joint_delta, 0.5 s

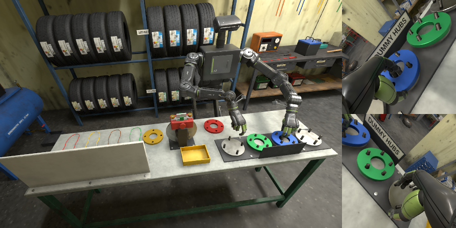R joints 72 23 -76 85 48 -67 45, 591 -37 100, -1 0 -100, 95 31 -1, 61, tips 15 9 124, 24 85 125, 6 85 125, -10 40 66, -21 39 60. L joints 51 45 -51 77 66 -49 -7, 614 277 43, 9 -3 -100, -89 45 -9, 37, tips 15 -21 124, 23 -73 125, 6 -73 125, -10 -43 56, -22 -42 51. Torso joints 412. Base. Camera 1281 -500 820, -79 5 -62, 11 99 -5

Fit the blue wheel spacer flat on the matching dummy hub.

R500499500499500500499501t500500500i500500500m500500500r500500500l499500499 L500500500499501500499515t500510500i500490500m500490500r500501501l501501501 B500500500
